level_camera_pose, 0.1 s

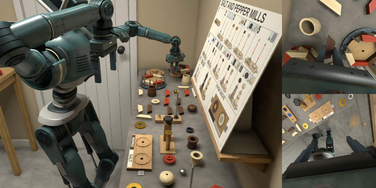R -122 295 742, 0 100 0, -31 0 -95, 110. L 225 580 1479, 1 100 1, -96 1 -26, 23. Base. Camera 662, 0 45 89, 100 0 0
R469574436500600500469500405110 L556645620501600501404501474023 B500500500

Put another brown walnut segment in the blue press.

L548641616500600500401500487000
